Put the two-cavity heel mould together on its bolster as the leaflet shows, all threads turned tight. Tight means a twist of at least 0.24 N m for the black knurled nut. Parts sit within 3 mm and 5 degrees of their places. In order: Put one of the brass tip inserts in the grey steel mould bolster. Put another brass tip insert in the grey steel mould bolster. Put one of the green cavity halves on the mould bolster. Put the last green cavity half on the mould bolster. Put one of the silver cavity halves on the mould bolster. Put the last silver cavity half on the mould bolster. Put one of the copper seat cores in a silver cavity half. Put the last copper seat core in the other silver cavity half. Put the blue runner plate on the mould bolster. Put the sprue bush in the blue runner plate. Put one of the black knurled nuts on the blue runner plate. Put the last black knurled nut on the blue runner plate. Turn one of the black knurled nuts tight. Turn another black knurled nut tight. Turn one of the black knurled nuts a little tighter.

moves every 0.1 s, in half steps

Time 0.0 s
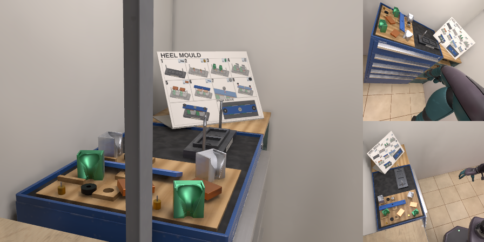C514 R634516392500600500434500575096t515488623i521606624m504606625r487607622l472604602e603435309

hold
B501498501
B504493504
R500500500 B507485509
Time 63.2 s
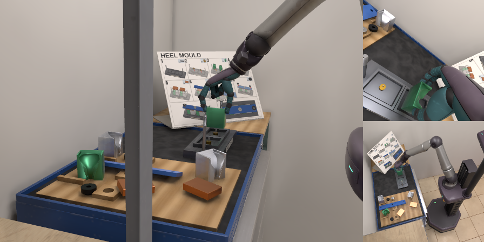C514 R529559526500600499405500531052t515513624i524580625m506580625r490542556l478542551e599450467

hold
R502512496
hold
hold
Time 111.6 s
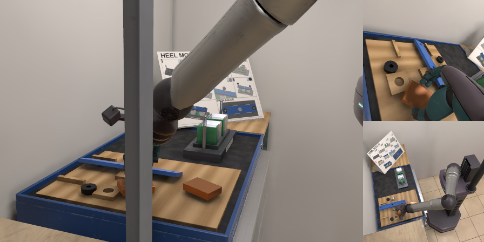C514 R479578429491600502459495591054t515514624i523583625m506583625r490540565l479540559e547469360

R501514502i500502500l500500501
hold
Rt500498500
hold
R503498501t500505500i500495500m500495500
Rt500505500
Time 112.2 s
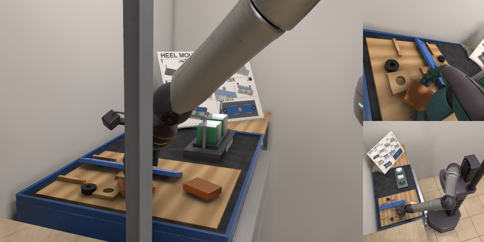C514 R478579429491600501459495591059t515510625i523583625m506583625r490540566l479540560e547471360

Rt500505500i500495500m500495500
Rt500504500i500495500m500495500
Rt500504500i500495500m500495500
Rt500504500i500495500m500495500
Rt500504499i500498499m500497499
Rt501517497i500492499m500492498r500500497l500500498
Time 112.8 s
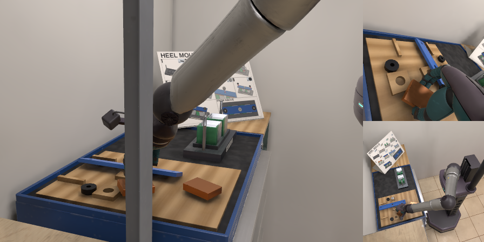C514 R478579430491600501459495591046t515515625i523576625m507577626r490540566l479540560e547471360

Rt502529493i499486497m499487496
Rt502532491i499484497m499484495r500500497l501500497
R503494501t503533491i498482497m499482495r500500497
R502472503i498482496r500500497l501501498
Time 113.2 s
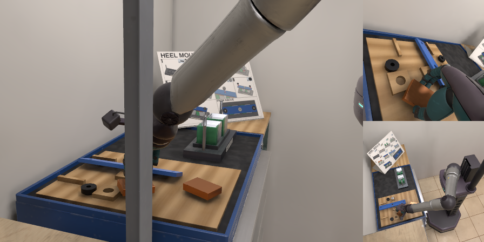C514 R478579429491600501459495591043t515518624i524576625m506576625r490540563l479540557e547471360

R506446508r500500497l500500498
R516416528500494500500r500500497l500500498
R530396552500488500500
R543396580499482498500t503534490r500501497l500501498
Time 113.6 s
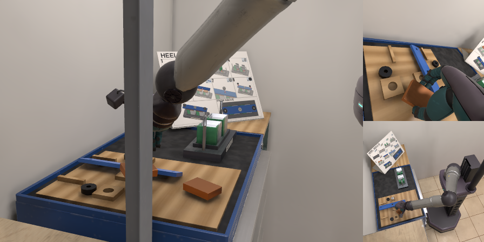C514 R480567433491600501456495590043t515517624i523575625m506575626r490540559l479540554e548459364

R551404596501478497500
R557416604501476497500
R559420607501474497500r499501499l500501498
R561430611499474498500
